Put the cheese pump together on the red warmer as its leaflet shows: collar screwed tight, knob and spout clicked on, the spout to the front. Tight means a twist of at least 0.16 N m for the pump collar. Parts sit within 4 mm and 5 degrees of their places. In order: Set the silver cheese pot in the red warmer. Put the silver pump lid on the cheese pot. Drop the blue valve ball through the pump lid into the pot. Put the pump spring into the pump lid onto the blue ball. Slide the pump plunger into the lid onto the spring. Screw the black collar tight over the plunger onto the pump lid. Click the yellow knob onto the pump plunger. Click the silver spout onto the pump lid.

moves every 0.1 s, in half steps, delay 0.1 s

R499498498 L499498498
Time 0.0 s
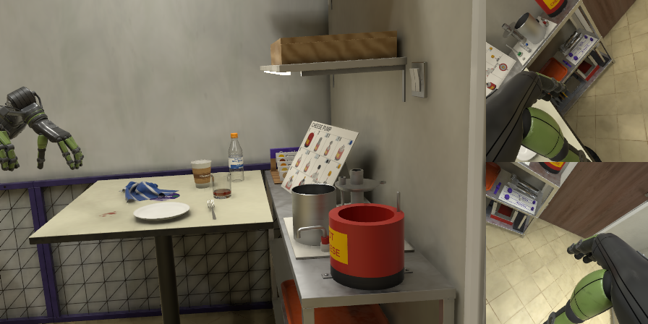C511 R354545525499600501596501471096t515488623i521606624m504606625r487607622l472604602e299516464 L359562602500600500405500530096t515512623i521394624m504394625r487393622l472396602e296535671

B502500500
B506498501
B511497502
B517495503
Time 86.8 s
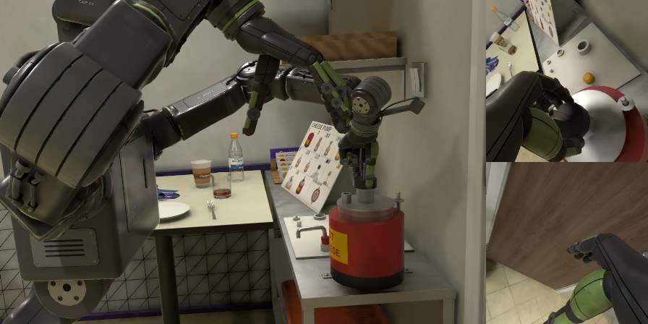C511 R516519407499600500600501494096t515488623i521606624m504606625r487607622l472604602e465506346 L566567520499600499494499400044t515483624i524424625m506424625r490460563l479460556e508508545

L499498503499608498500r500500497l500499498
L499498503499608498500
L499498503499608498500t500479496r500499497l500500498e446520584
L498498501501608497500
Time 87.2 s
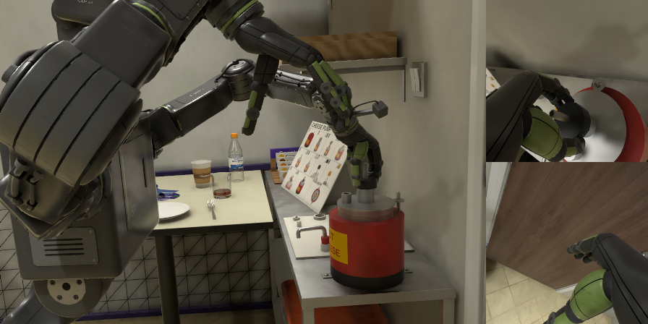C511 R515519407499600500600501494096t515488623i521606624m504606625r487607622l472604602e465506346 L566567520499600498423498436044t516483624i524424625m506424625r490460559l479459554e498508564

L498498501501604497500l500499498
L498498501499596498500
L499498503499588498500t500480496r499499499e474530532
L500498500499584498500
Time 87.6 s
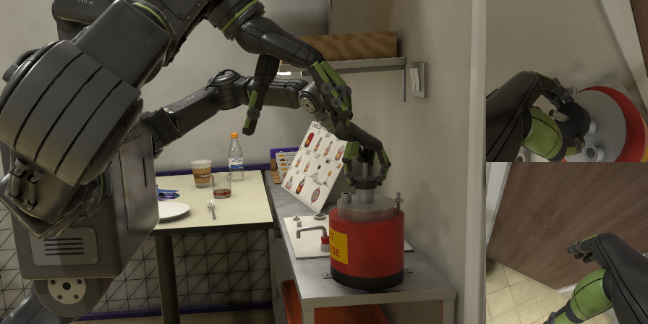C511 R515519408499600500600501494096t515488623i521606624m504606625r487607622l472604602e465506346 L566567520499600499400499509044t515483624i524424625m506424625r490459557l478458551e488515578

L500498500499582498500
L500498500497582499500t500480496r500498499e514544501
L500498500499586498500e529560491
L500498500499590498500e544568476
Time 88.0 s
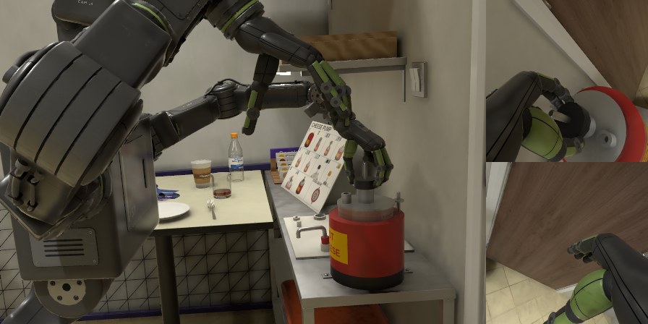C511 R515519408499600500600501494096t515488623i521606624m504606625r487607622l472604602e465506346 L566567520499600499425500566044t515483624i524424625m506424625r490458556l478458551e488522580

L497498499499580498500t500488498i499507499m500506498
L497498499497546499500t500498500i500501500m500501500r500501500
L496498497500516500500t500502500i500498500m500498500
Lt500503500i500496500m500496500
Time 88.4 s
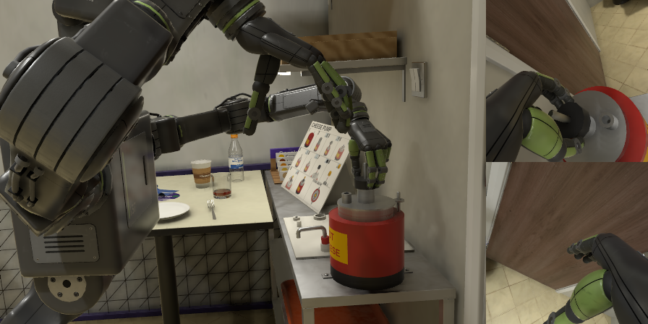C511 R516519408499600500600501494096t515488623i521606624m504606625r487607622l472604602e465506346 L567567520500600499469501595045t515484624i524423625m506424625r490457556l478458551e495531575

L497498499500486500500t500506500i500493500m500493500r500501502l500501501
L498500501500448500500i500495500r500503503l500500503
L499498503500418500500t500503500r500501505l500502505
L496498502498410501500r500501504l500501503
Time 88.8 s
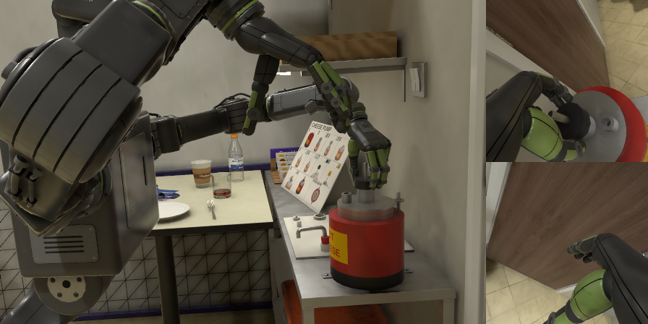C511 R516519408499600500600501494096t515488623i521606624m504606625r487607622l472604602e465506346 L567567520499600500454500589057t515490624i524417625m506417626r490459558l478459552e493531577

L497496499498412501500l501502504
L499498498500412500500t500499500r500500502
L499498498501412502500r500500502l501501503
L499498498499408503500r500500502e520476478
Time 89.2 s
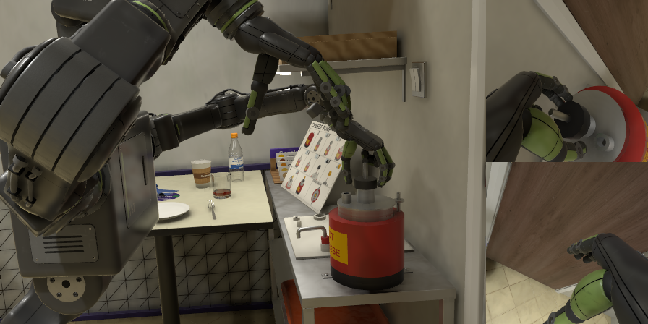C511 R515519408499600500600501494096t515488623i521606624m504606625r487607622l472604602e465506346 L566567520499600499409500541059t515490624i524417625m506416626r490460562l479461557e488528581

L499496498500404500500r500500502
L497496499500404500500r500500502
L497496499500404500500e550474441
L498500501501402502500
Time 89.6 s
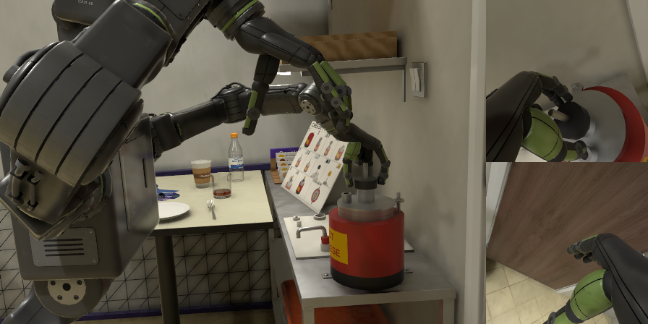C511 R515519408499600500600501493096t515488623i521606624m504606625r487607622l472604602e465506346 L566567520500600498404499472058t515490624i524417625m506416626r490460565l479461559e494523574

L497498499501402502500
L496500497499402503500e548480421
L496500497500404504500t500495500i500505500m501505500e537458416
L496498500501404502500e528444410
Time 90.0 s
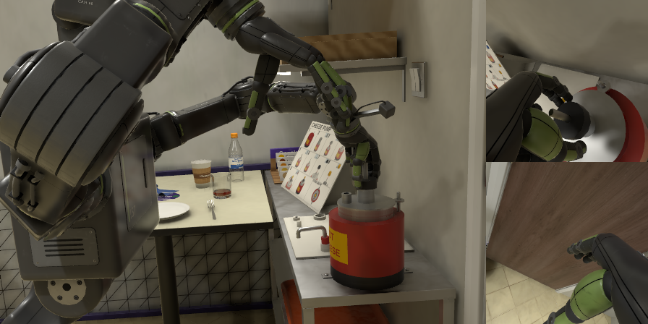C511 R516519407499600500600501494096t515488623i521606624m504606625r487607622l472604602e465506346 L566568520500600498448498415058t515490624i524417625m506416626r490460565l479461559e505519559

L496496500501408502500t500495500i500505500m500505500e521448409
L498494501500440500500t500496500i500505500m500506500
L498496501500478500500t500501500i499500500m500506500e505492477
Lt500498500i499501500m500502499
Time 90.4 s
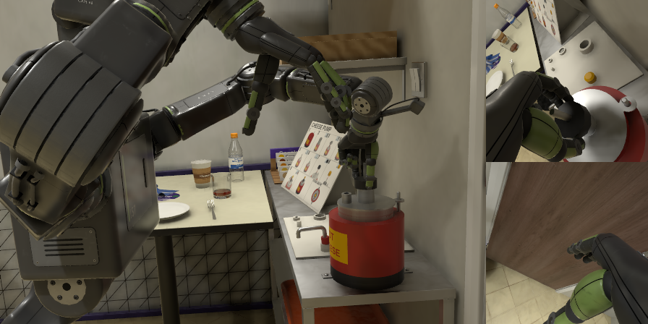C511 R515519407499600500600501494096t515488623i521606624m504606625r487607622l472604602e465506346 L566567520500600499507499400048t515485624i524422625m506422626r490460565l479461559e509509543

L498498501t501489498i499505499m500504498r500499499l500499499
Lt502480497i499509499m499507498r500500497l501500497
L497498499500504500500t501479496i499509499m499509498l501500497
L498498501499542498500t501479496i499511498m500511497r500500497l501500497
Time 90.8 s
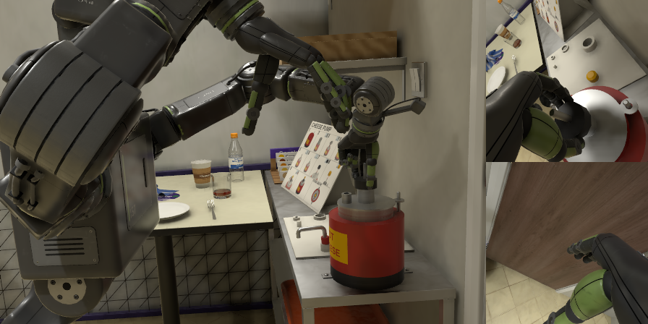C511 R515519407499600500600501494096t515488623i521606624m504606625r487607622l472604602e465506346 L566567520499600499508499400045t515484624i524423625m506423625r490460564l479461558e509509542

L499498503499584498500r500500497
L499498503499604498500r500500497l500500498e457486576
L499498503499610498500r500500497l500500498
L498498501499610498500e448506585
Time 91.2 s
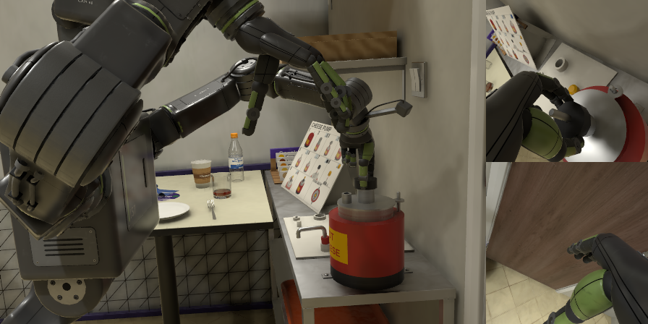C511 R515519407499600500600501494096t515488623i521606624m504606625r487607622l472604602e465506346 L566567520499600498457498410045t515483624i523423625m506423625r490460560l479461555e503506553

L500498500499608498500i499511499r500499498l500499498
L500498500499606498500
L497498499501606497500e452536567
L497498499501598497500r499499499l500499499
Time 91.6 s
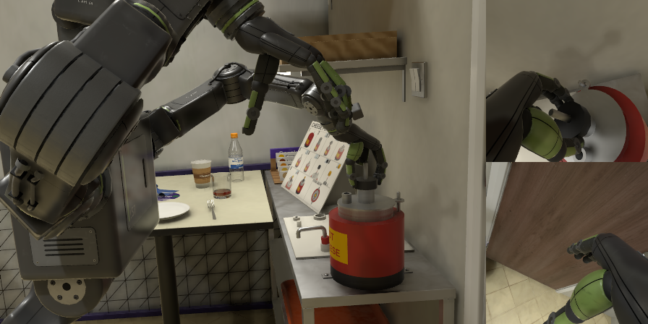C511 R515519408499600500600501494096t515488623i521606624m504606625r487607622l472604602e465506346 L566567520499600498405498470045t515483624i524423625m506423625r491459558l479460552e492510572

L499498498499588498500
L500498500499582498500
L499498498501580497500r500499499l500499499
L499498498501580497500
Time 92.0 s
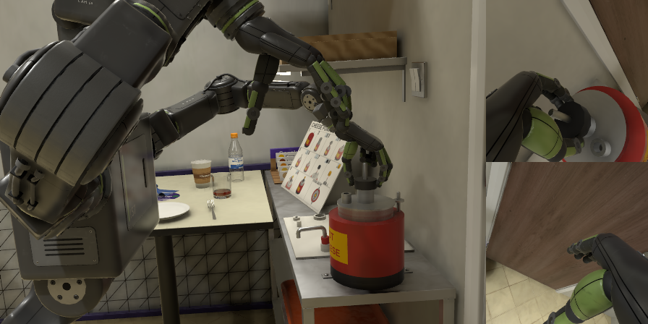C511 R515519408499600500600501494096t515488623i521606624m504606625r487607622l472604602e465506346 L566567520499600498407500538044t515483624i524423626m506424625r490459557l478459552e486518580

L499498498499584498500e526554493
L497498499501590497500e541570480
L497498499501586497500t501486498i500507499m500507499r500499500
L496498497499554498500t500496500i500502500m500502500r500499500
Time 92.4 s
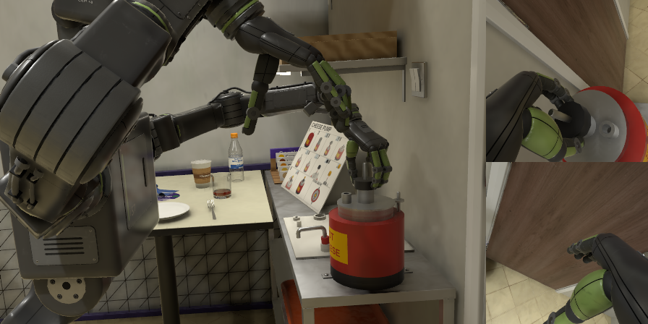C511 R515519408499600500600501494096t515488623i521606624m504606625r487607622l472604602e465506346 L567567520499600499448500585044t515483624i524423626m506424625r490458556l478458551e492529578

L496498497500520500500t500501500i500499500m500499500r500501500
L496498500500506500500t500503500i500496500m500497500r500501500
L496498500500492500500t500505500i500495500m500495500l500500501
L498498501500456500500t500506500i500495500m500494500r500501502l500501501
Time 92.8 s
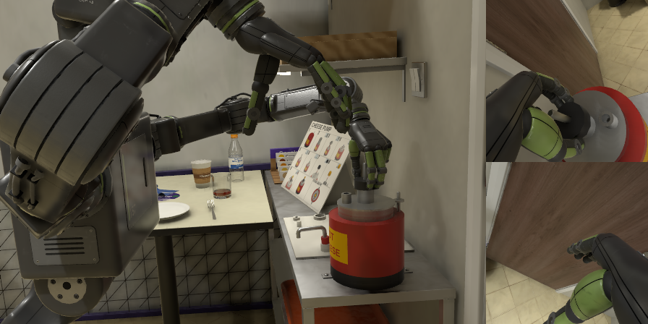C511 R515519408499600500600501494096t515488623i521606624m504606625r487607622l472604602e465506346 L566567520499600499471501596049t515485624i524421626m506422626r490458556l478458551e496531575

L499498503502422499500t500503500m500496500r500501506l501502505
L498496501500410500500r500501505l500501503
L497496499498412501500l501501505
L499498498498412501500r500500502l500501504
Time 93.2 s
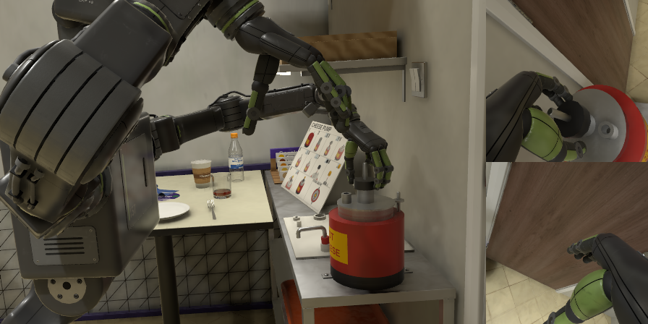C511 R515519408499600500600501494096t515488623i521606624m504606625r487607622l472604602e465506346 L566567520499600499424500565058t515490624i524417626m507416626r490460561l478460555e488528581

L499498498500412500500r500500502l501501504
L499498498501408502500r500500502l500500502
L499496498501406502500r500500502e532474467
L499496498500404500500r500500502
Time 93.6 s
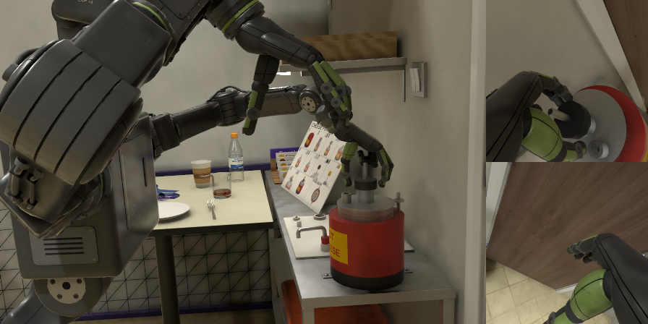C511 R515519408499600500600501494096t515488623i521606624m504606625r487607622l472604602e465506346 L566568520499600499400499503058t515490624i524416626m507416626r490460564l479461559e491524577

L497496499500402500500r500500502
L498498501501402502500e550476437
L498500501501402502500
L497498499501402502500e549484423
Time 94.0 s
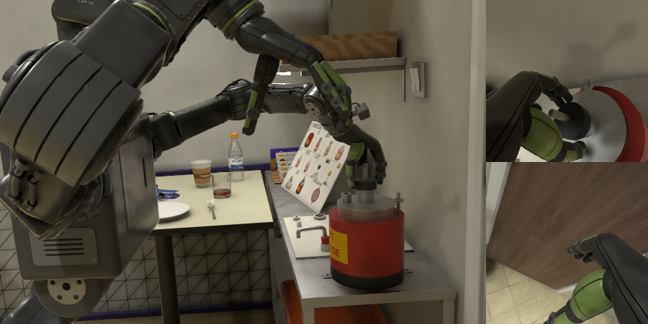C511 R515519408499600500600501494096t515488623i521606624m504606625r487607622l472604602e465506346 L566568520500600498424499435058t515490624i524416626m507416626r490460566l478461559e502519564

L496500497499404503500t500498500i500502500m500503500e541466416
L497498499499404503500t500495500i500505500m500505500e530446409
L496496500501404502500m500505500e524446405
L496494500500432500500t500496500i500505500m500506500e515464431
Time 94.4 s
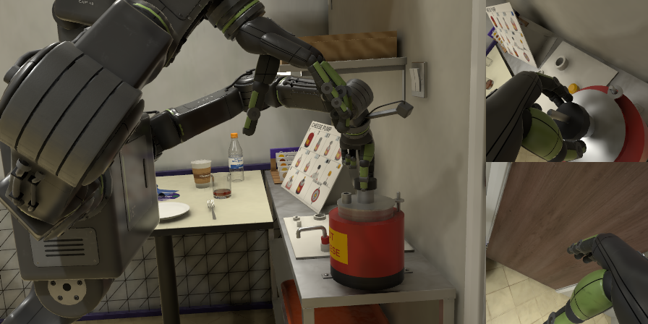C511 R516519407499600500600501494096t515488623i521606624m504606625r487607622l472604602e465506346 L566568520499600498487498401052t515487624i524420626m506420626r490460566l478461559e508510545

L498496501500472500500t500496500i500505500m500506500
Lt500496500i500506500m500502500
Li499503500m500503499
L498498501500502500500t502488498i499505499m500506498r500500498l501500498
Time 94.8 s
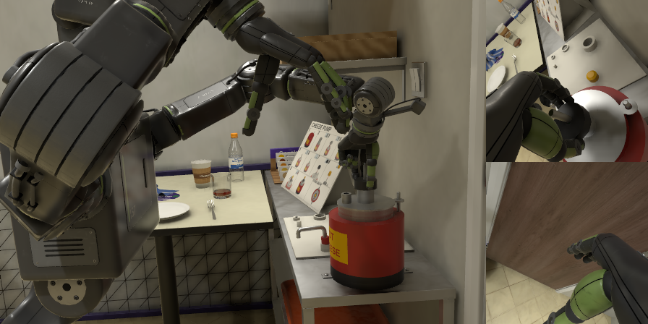C511 R515519407499600500600501494096t515488623i521606624m504606625r487607622l472604602e465506346 L566568520500600499509499400047t514485625i524424626m507424626r490460566l478461559e509508542

L498498501500534500500t502480496i499508498m499509497r500500497
L498498501499578498500t502479496i499509498m499509497l501500497
L499498503499602498500t501479496i499511498m500511497r500500497e460486577
L499498503499608498500i499512498r500500497l500500498
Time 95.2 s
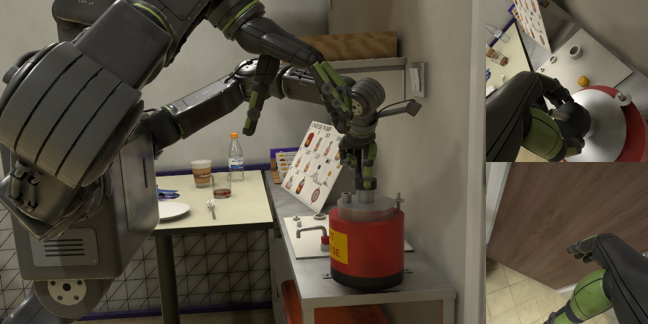C511 R515519407499600500600501494096t515488623i521606624m504606625r487607622l472604602e465506346 L566568520499600498471498404044t515483624i524424625m506425625r490460563l479461557e504506552

L499498503499610498500r500500497l500500498e448504585
L500498500499610498500i499511498r500500497l500500498
L500498500499608498500
L498498501499606498500r500499497l500499498e451534570
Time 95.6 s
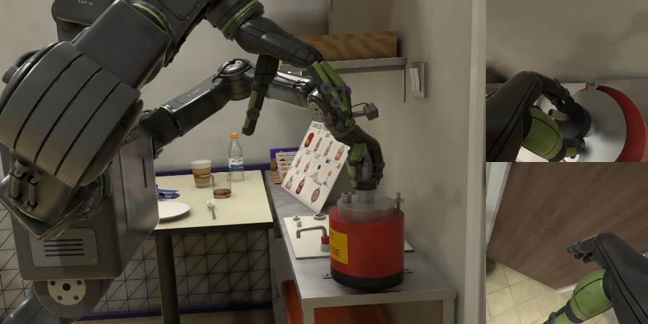C511 R515519408499600500600501494096t515488623i521606624m504606625r487607622l472604602e465506346 L566568520499600498414498448044t515483624i524424625m506425625r491460560l479460554e495508566

L497498499501598497500
L497498499501588497500
L497498499499582498500r499499499l500499499
L500498500499580498500
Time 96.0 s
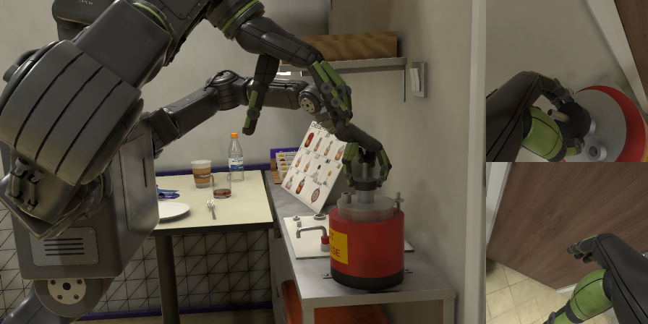C511 R516519408499600500600501494096t515488623i521606624m504606625r487607622l472604602e465506346 L566568520499600499404499527044t515483624i524424625m506425625r491459557l479459552e487517580

L499498498499580498500
L497498499501584497500r500499499l500499499e524548494
L497498499501590497500e538564482
L497498499499590498500t501483497i499509499m500508498e546560468
